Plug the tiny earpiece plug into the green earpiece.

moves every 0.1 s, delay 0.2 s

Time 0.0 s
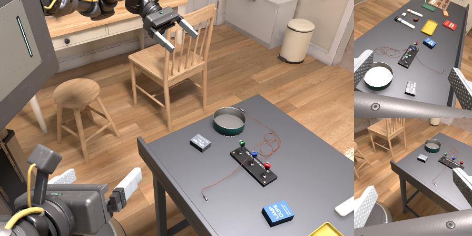C541 R470598328526545586596476483110e400594244 L506611463570541442437497422110e423613544

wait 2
L501501498
L502503496498500501500
L504506494497500502500
L506509491497500503500
L507511488496501504500e511511491
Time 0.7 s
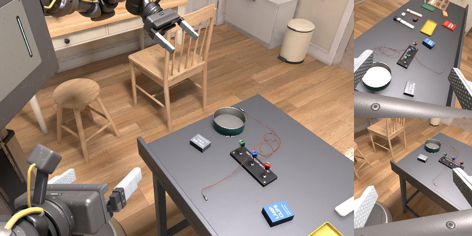C541 R470598328526545586596476483110e400594244 L506612462570540441437495422110e424614544

L508513484495501505500
L509516480495502505500
L509518475495502506500
L510519471494503507500e520514484
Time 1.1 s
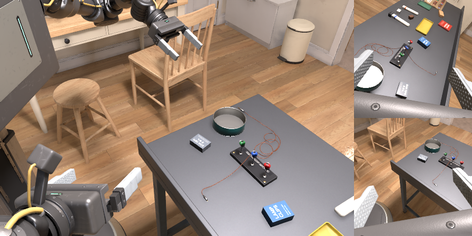C541 R470598328526545586596476483110e400594244 L509617456567541438437487424110e428618541

L509520466495503507500e523513482
L508522462496504507500e525512480
L507523457497505507500e528511478
L506523453498506507500e531509476
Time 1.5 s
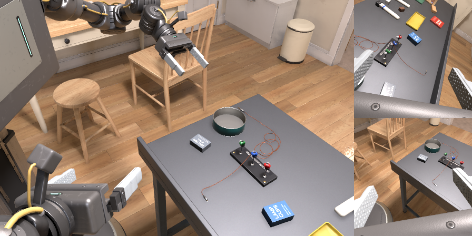C541 R470598328526545586596476483110e400594244 L513625443560542432435475428110e436624534

L503524451499507507500e533506474
L501525449501508507500e534503473
L499525448503508506500e536499471
L497525449505508505500e536496470
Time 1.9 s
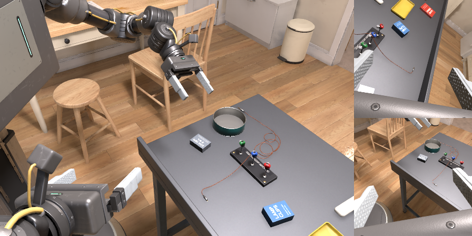C541 R470598328526545586596476483110e400594244 L516635424549546426432467434110e449628524

L494525452507509504500e535493471
L494525457508509502500e534489472
L494526462510508501500e533486472
L494526468511507500500e531484473
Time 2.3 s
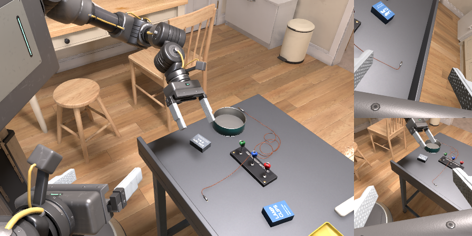C541 R470598328526545586596476483110e400594244 L514645403537555425427467440110e463627512

L495524473511507499500e529482474
L497524479512506498500e527480476
L500522486512505497500e524479478
L502520490512505496500e521480479
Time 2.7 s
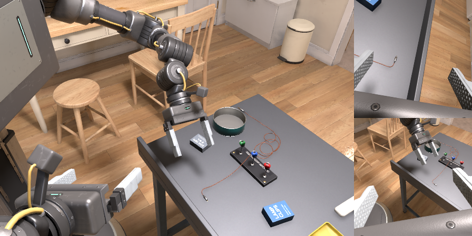C541 R470598328526545586596476483110e400594244 L512656390530565430420477444110e476621500

L503518494511504496500e518481482
L505515498510503496500e515482485
L505512500508503496500e512484487
L506510501507502497500e509487489
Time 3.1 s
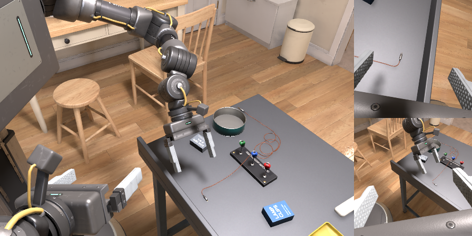C541 R470598328526545586596476483110e400594244 L513664386530574440416490446110e485613492

L505507502506501498500e507489491
L503505502504501498500e505492494
hold
hold
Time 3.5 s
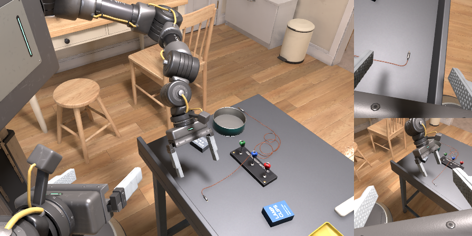C541 R470598328526545586596476483110e400594244 L516668387531578446415499448110e489607487

L501499500
hold
hold
L501502498500500500460
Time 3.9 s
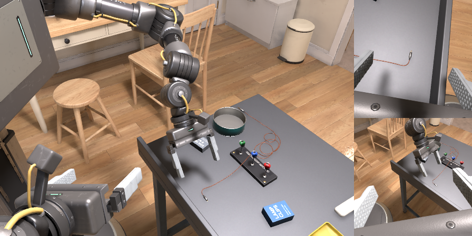C541 R470598328526545586596476483110e400594244 L516669387532579447414500448110e489606487

L502505496501500500460
L503509495500500500460
L503511494500500500460
L504512494500500500460
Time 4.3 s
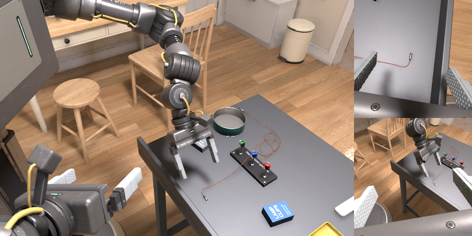C541 R470598328526545586596476483110e400594244 L517670386532579447414500448093e490606485

L504511493500500500460
L503512494500500500465
L503512494
L503513495
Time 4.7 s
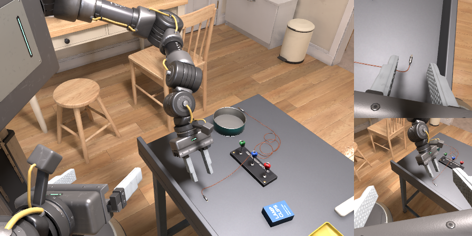C541 R470598328526545586596476483110e400594244 L518675383532579447414500448035e489609483

L503513495
L502513495
L503512495
L503513496
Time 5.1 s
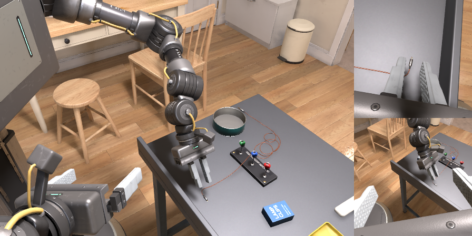C541 R470598328526545586596476483110e400594244 L519680381531579447414500449022e488612480

L503513496500501500500
L502512497
L501510497
L501508498
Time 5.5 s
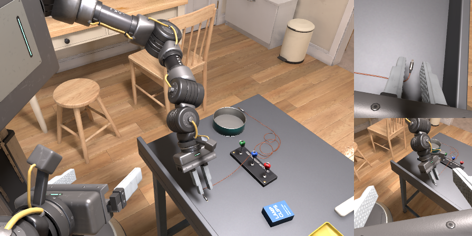C541 R470598328526545586596476483110e400594244 L521686379531579447414500449022e488615477

L501506499
L500503500
hold
hold
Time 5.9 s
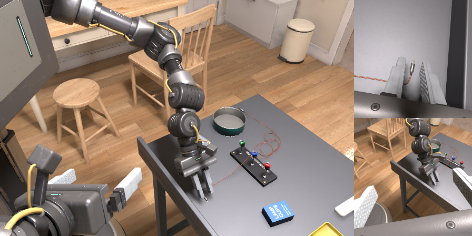C541 R470598328526545586596476483110e400594244 L521689378531579447414500449022e487617475

hold
L500502500
L500504499
L500505498
L500505499
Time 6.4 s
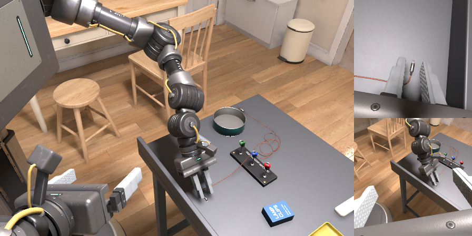C541 R470598328526544586596476483110e400594244 L521689378531579447414500449022e487617475

L500505499
L500504499
L500503499
L500503500
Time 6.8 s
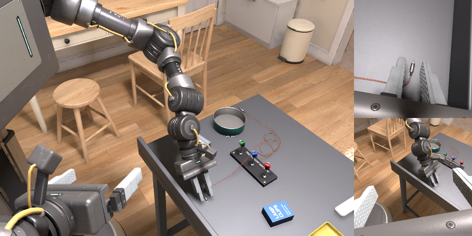C541 R470598328526545586596476483110e400594244 L521692378531579447414500449022e486618474

L500504500
L500500500
hold
hold
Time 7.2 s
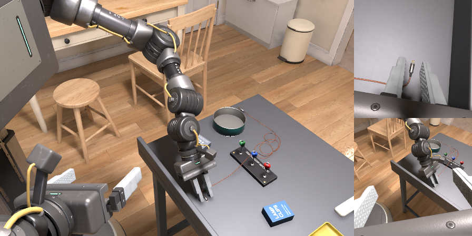C541 R470598328526545586596476483110e400594244 L521692378531579447414500449022e486619474

hold
hold
hold
L500500500500500500478
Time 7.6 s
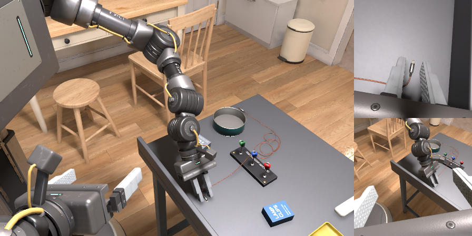C541 R470598328526544586596476483110e400594244 L521692378531579447414500449022e486619474

hold
hold
hold
hold
hold
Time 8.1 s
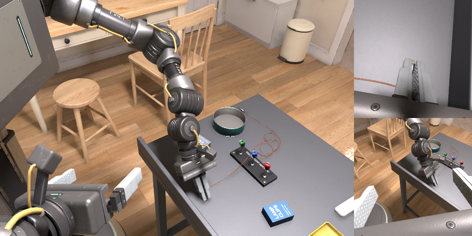C541 R470598328526545586596476483110e400594244 L521692378531579447414500449005e486619474

hold
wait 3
L501493501
L501486501499499500500
L502478503498495504500
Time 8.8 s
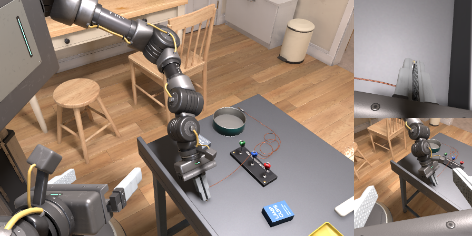C541 R470598328526544586596476483110e400594244 L521692378531579447414500449005e486619474

L502475505496490510500
L506472509493484515500
L508473512492480518500
L509476513491479520500
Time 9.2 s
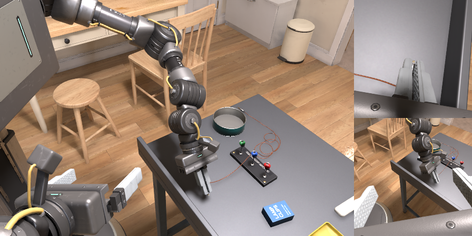C541 R470598328526544586596476483110e400594244 L522684379530579447418493443005e488615476

L509479513491478521500
L510483514491477521500
L510485514491478520500
L510487515491478520500
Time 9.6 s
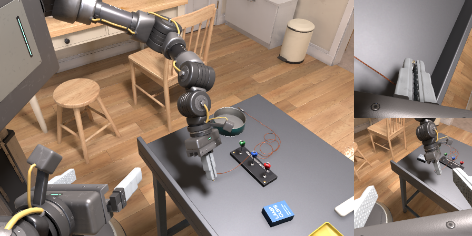C541 R470598328526544586596476483110e400594244 L525674384524580445444465425005e488612481

L510489516491478520500
L511490516491478520500
L512491516490478520500
L511492515490478520500
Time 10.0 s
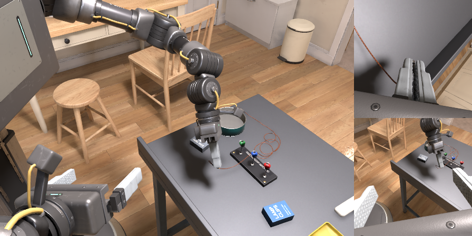C541 R470598328526544586596476483110e400594244 L529669390519579441483444419005e487612485

L511493515491479520500
L512494516491479520500
L512495516491478520500
L512497516491477520500
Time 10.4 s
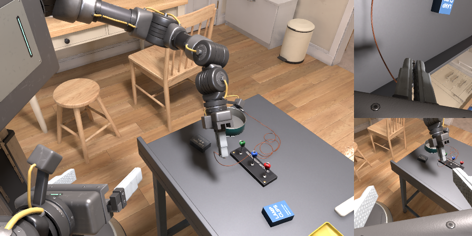C541 R470598328526545586596476483110e400594244 L534665396516575436525435429005e486613489

L512497516491478520500
L512498517491478520500
L512499517491478520500
L512500516491478520500
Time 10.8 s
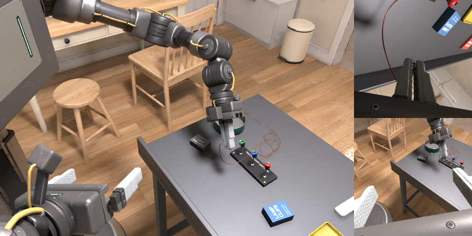C541 R470598328526545586596476483110e400594244 L539663403516571432563439451005e484614492

L513501516490478520500
L512503516491478520500
L512504517491478520500
L512506517491478520500
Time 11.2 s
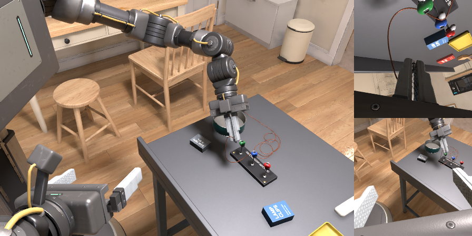C541 R470598328526545586596476483110e400594244 L544663410518567428589458483005e481617494

L512508516491479519500
L510509513492481517500
L508510510494485513500
L505510507496490509500
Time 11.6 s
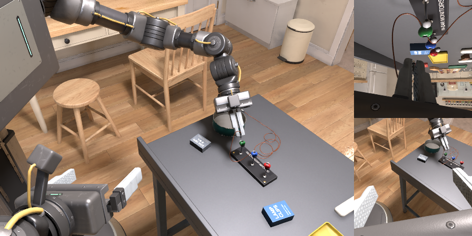C541 R470598328526545586596476483110e400594244 L549666417522563426598485516005e479620495

L503509505498494505500
L502505503
hold
hold
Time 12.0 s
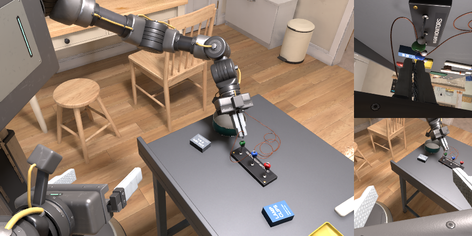C541 R470598328526545586596476483110e400594244 L552670420525561425595501532005e478622495

hold
L500500500499500500500
L500502501
L500504501499500500500
L500505500
L500504500
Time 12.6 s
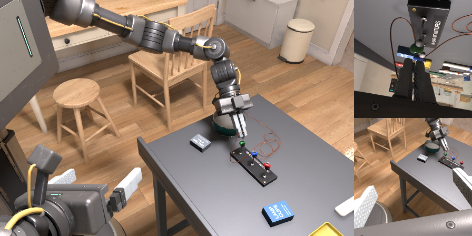C541 R470598328526544586596476483110e400594244 L552670420526561425594501533005e477623495

L499504500
L499504500
L499504500
L500504500
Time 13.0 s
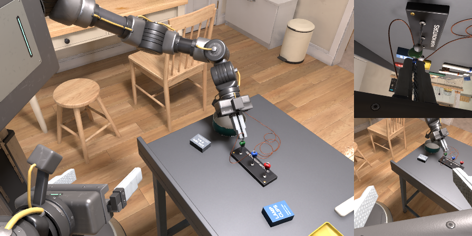C541 R470598328526545586596476483110e400594244 L552672421526561425594501533005e477623494

L500505500
L500505500
L500506500
L500507500
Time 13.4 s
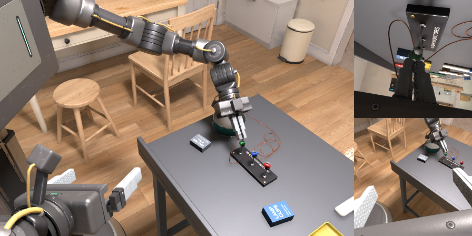C541 R470598328526544586596476483110e400594244 L552673420526560424594501533005e477623494

L500508500
hold
hold
hold
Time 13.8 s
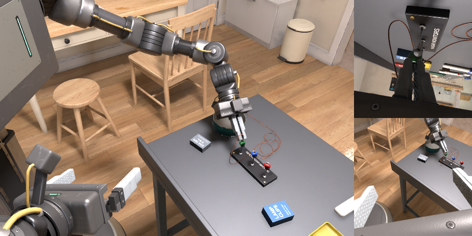C541 R470598328526544586596476483110e400594244 L552674420526560424594501533005e477624493

L500503501
L500502501
L500501501
L500500501
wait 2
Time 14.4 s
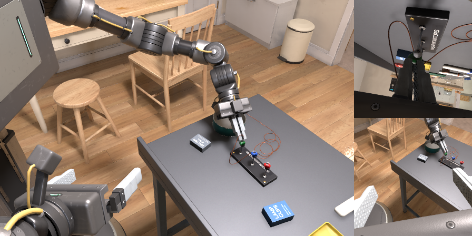C541 R470598328526544586596476483110e400594244 L552674420526560424594501533005e477624494

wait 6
L500501501500500500513
hold
hold
hold
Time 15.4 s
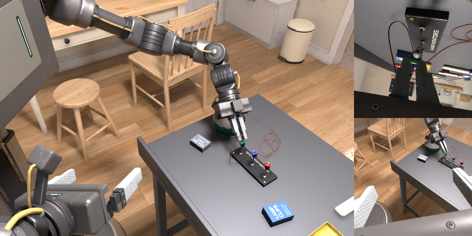C541 R470598328526544586596476483110e400594244 L552675421525560424594501533017e477624494

L499499500
L498498503
L497496507
L495492514
L493488521
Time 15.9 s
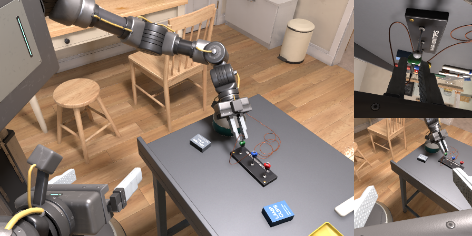C541 R470598328526544586596476483110e400594244 L552674421525560425594501533018e477624494

L491481527
L490476529500500500532
L491472528
L492471524
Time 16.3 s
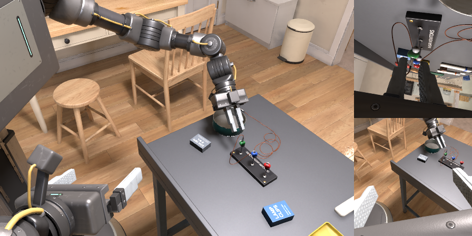C541 R470598328526544586596476483110e400594244 L549669429526561425594501533018e474623502

L494474519
L495480513
L498489506
hold
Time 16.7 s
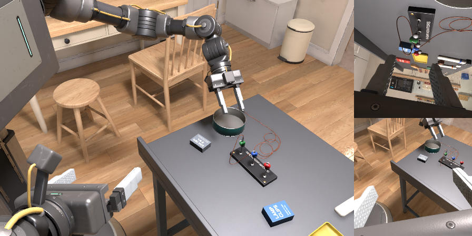C541 R470598328526544586596476483110e400594244 L546658439526561425594501533050e470618512

hold
hold
hold
hold
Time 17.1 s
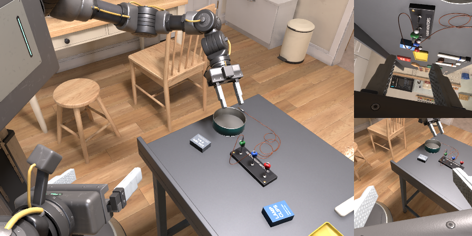C541 R470598328526545586596476483110e400594244 L545655441526561425594501533050e470617513

hold
hold
hold
hold
